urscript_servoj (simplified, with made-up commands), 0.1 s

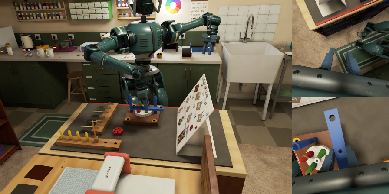R joints 92 53 -108 92 -87 64 -16, 512 -271 139, 11 14 -98, 80 -59 1, 29. L joints 132 71 -120 114 -63 79 -35, 401 272 330, 8 -31 -95, -97 -26 0, 32. Torso joints 452. Base. Camera 1396 -754 734, -78 42 -47, 50 87 -5
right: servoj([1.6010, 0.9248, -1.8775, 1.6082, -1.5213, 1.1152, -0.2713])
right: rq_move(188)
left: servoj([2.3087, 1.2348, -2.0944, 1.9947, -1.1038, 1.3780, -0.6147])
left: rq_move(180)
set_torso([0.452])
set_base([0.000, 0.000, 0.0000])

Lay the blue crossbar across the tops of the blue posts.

right: servoj([1.6897, 1.0249, -1.9017, 1.8388, -1.5507, 1.1537, -0.1120])
right: rq_move(255)
